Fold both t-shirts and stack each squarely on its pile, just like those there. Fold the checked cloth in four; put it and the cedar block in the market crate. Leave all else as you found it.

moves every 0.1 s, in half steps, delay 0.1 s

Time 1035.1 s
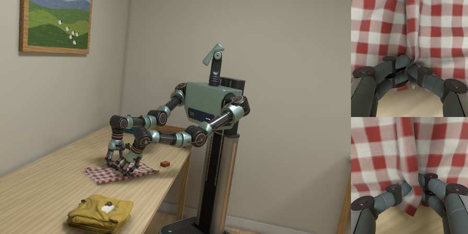C511 R437655666501600494424497435000t500494641i512508644m488509644e485598734 L458652642475592530576500565000t500506642i512493645m488493644e539602668

R502486506495500494500 L500474503496500495500
R501482504495500494500m500485493 L503474503495500497500
R501482504494500492500t500517491m500485493 L503472503495500497500
R503480503494500492500i500486494 L503472503495500497500
R503478503495500494500 L501472502495500497500
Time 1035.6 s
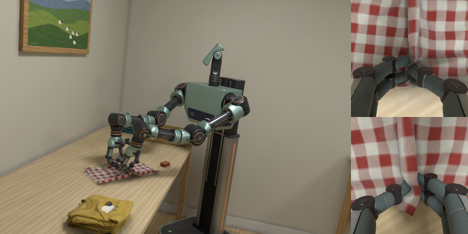C511 R437652667506599490424498435000t500495642i512508644m488508644e484599735 L457647642478594527576500565000t500506642i512493645m488493644e538601669

R501476502495500494500i500485493m500484493 L501474502495500497500
R501476502495500494500t500517490 L501472502496500495500
R503476503496500495500 L503474503496500495500
R501474504496500495500 L503472503495500497500
R501474504496500495500 L503472503495500497500
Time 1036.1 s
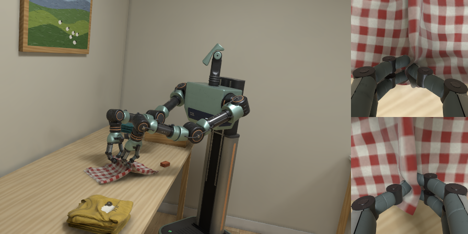C511 R437645666512598486424499435000t500495642i512508645m488508645e482599736 L457640642481596522576500565000t500506642i512493645m488493644e535598670

R501474502496500495500 L503472503495500497500
R501476502496500495500 L503476503496500495500
R501476502496500495500 L503480503497500497500
R503482503 L503486503497500497500
R504488502499500498500 L504490502
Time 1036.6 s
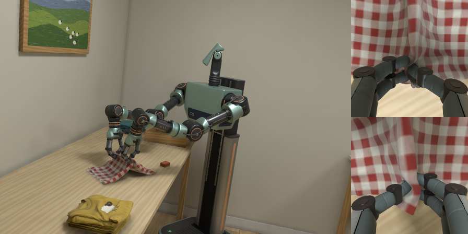C511 R437640666515597483424500435000t500495642i512508645m488508645e480597736 L457634642484597519576500565000t500506642i512493645m488493644e534596671

R504494502
R501496502499500498500
L501498502
hold
hold
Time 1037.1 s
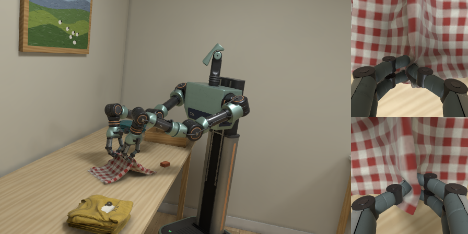C511 R437639666516597482424501435000t500495642i512508645m488508645e480597736 L457634642484597519576500565000t500506642i512493645m488493644e533596671

hold
R504496502 L504496502
R503492503e496486498 L504490502e499490498
R503482503e496474498 L503482503e499478498
R503468503e496462498 L501468502e499466498
R503458503e496454498 L503458503e499456498
R504448502e496448498 L504448502e497450497
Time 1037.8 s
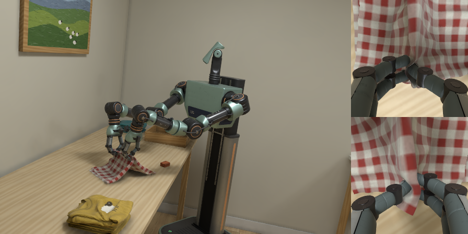C511 R437635666516597482424501435000t500495642i512508645m488508645e480592736 L457629642484597519576500565000t500506642i512493645m488493644e533590671

R501440502e495444497 L504440502e497446497
R501444502e495446497 L501444502e497448497
R503456503e496450498 L501456502e497452497
R503456503e496450498 L501458502e499452498
R503454503e496448498 L503456500e500452497
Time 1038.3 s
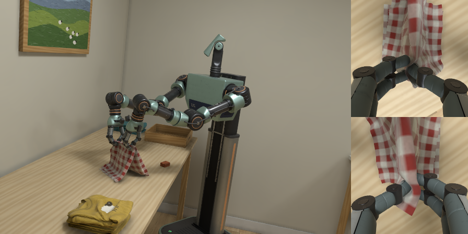C511 R437622666516597482424501435000t500495642i512508645m488508645e479580736 L457617642484597519576500565000t500506642i512493645m488493644e533578671

R504454502e496450498 L504454502e499452498
R504456502e496450498 L504454502e499452498
R503454503e496448498 L503452503e499452498
R503454503e496448498 L501454502e499450498
R503456503e496448498 L503456503e499452498
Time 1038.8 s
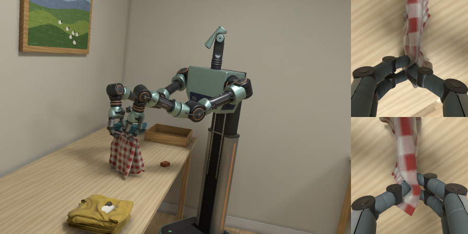C511 R437610666516597482424501435000t500495642i512508645m488508645e479568736 L457605642484597519576500565000t500506642i512493645m488493644e533567671

R503454503e496448498 L504454502e499450498
R503452503e496446498 L504452502e497448497
R503452503e496446498 L501452502e497448497
R503452503e496446498 L501452502e497450497
R501456502e496448498 L503456503e499452498
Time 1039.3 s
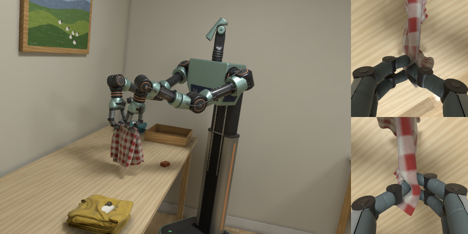C511 R437599666516597482424501435000t500495642i512508645m488508645e480557736 L457593642484597519576500565000t500506642i512493645m488493644e533555671

R501466502e497452500 L504466502e500456497
R503478503e497464500 L504478502e500468497
hold
hold
L501498502
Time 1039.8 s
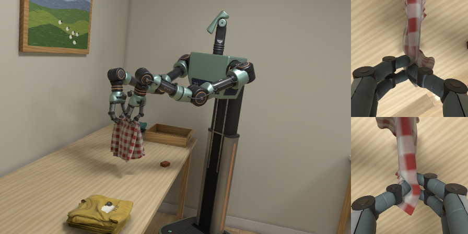C511 R437593666516597482424501435000t500495642i512508645m488508645e480551737 L458588642484597519576500565000t500506642i512493645m488493644e534549671

hold
R504496502
hold
hold
hold
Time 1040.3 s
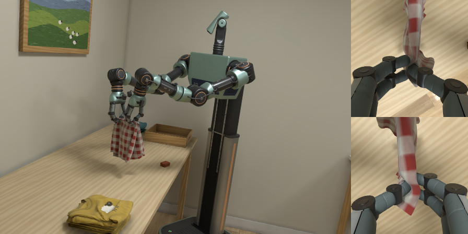C511 R437593666516597482424501435000t500495642i512508645m488508645e480551737 L457588642484597519576500565000t500506642i512493645m488493644e533549671

hold
hold
hold
hold
hold
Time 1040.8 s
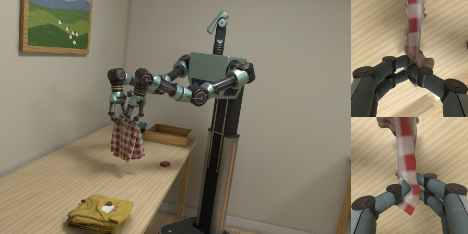C511 R437593666516597482424501435000t500495642i512508645m488508645e480551737 L457588642484597519576500565000t500506642i512493645m488493644e533549671

hold
hold
B499500499
B494500496
B487500490
B480501484
